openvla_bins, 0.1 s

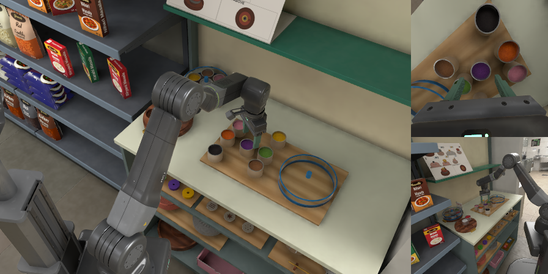R 164 1 1461, 0 65 76, -39 -70 60, 70. Base. Camera 1200, 0 -66 -75

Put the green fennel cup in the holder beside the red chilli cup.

137 133 124 128 128 128 161 128 128 128
